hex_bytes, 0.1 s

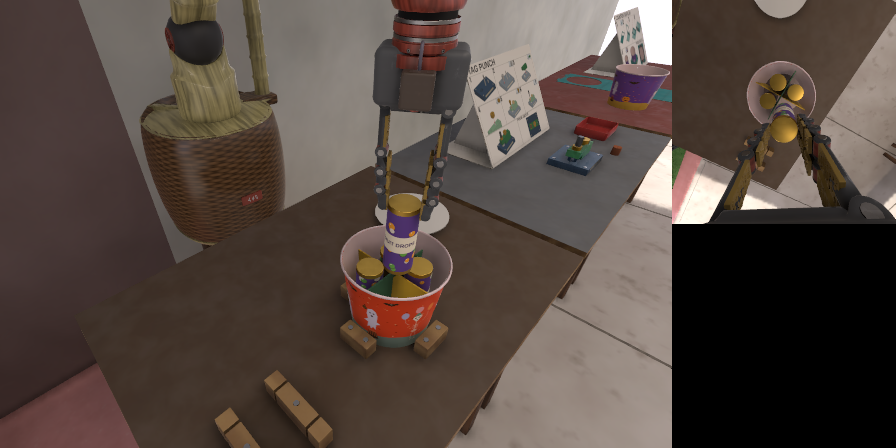R 85 254 404, -1 100 1, 97 1 -25, 41. Camera 528, -1 59 80, 100 2 0

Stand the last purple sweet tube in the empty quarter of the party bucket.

7FA7FC7F9800800800C22
